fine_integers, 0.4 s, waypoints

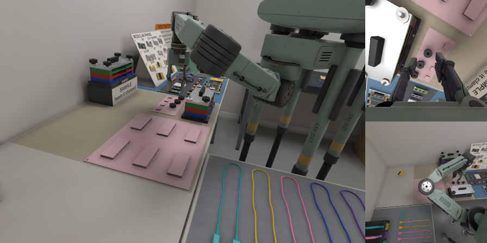R 467 -291 107, -1 0 -100, 95 -31 -1, 43. Base. Camera 866 466 381, -45 -76 -46, -88 47 9
46706,-29101,10657,-25363,-18432,51,4300,0,0,0

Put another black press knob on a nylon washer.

47027,-29879,6109,-21163,-23209,-20,4301,-2,-12,-4
